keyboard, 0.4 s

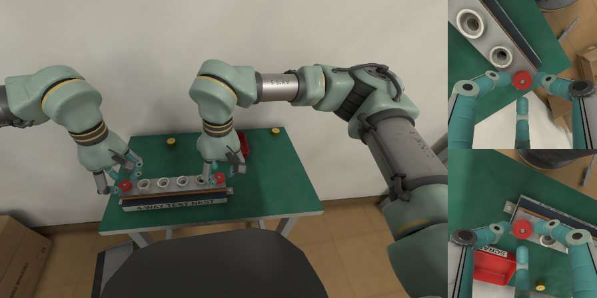R -12 406 304, 0 100 0, -100 0 3, 36, tips 0 -26 147, 23 13 147, -23 13 147. L -255 406 281, 0 100 0, -4 0 -100, 37, tips 0 27 147, 23 -13 147, -23 -13 147. Base. Camera 503, 0 72 69, 100 0 0

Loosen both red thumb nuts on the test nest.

R> f1 L> f1
